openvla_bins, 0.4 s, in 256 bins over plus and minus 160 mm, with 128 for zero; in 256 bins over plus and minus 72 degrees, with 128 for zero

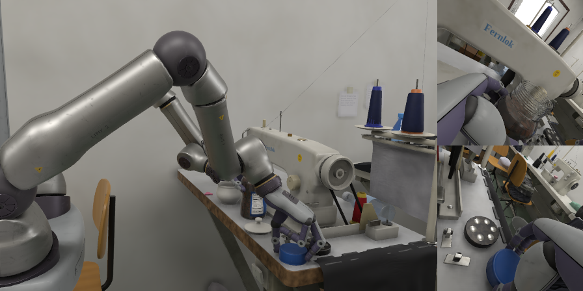R 175 243 872, -3 98 17, 92 10 -37, 57, tips 17 13 137, 26 86 138, 6 86 138, -11 28 76. L 107 126 1133, 43 49 -76, -88 5 -47, 70, tips 17 -9 137, 27 -95 138, 5 -95 138, -16 -93 134. Camera 394, 2 -99 -17

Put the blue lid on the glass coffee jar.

128 121 128 128 128 128 101 128 128 128 128 128 128 128 128 128 128 128 126 128 128 128 128 128 128 133 128 128 128 128 128 128 128 128 128 128 128 128
